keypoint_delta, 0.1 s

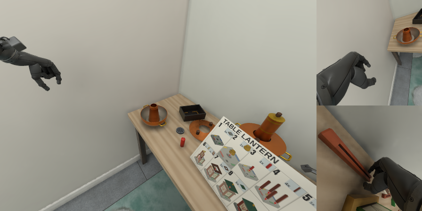R 756 643 121, 7 87 -49, 95 10 30, 18, tips 15 23 124, 15 71 125, 6 43 74, -10 40 66, -21 39 59. L -438 230 449, 0 100 0, -20 0 -98, 24, tips 15 -20 125, 15 -73 125, 6 -43 74, -10 -40 66, -22 -39 60. Base. Camera 660, 0 61 80, 100 0 0

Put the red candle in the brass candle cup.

R500500500504500501496499499t500504501i499495500m500500500r500500500l500500500 L500500500501500504499500495t500500500i500500500m500500500r500500500l500500500 B500500500
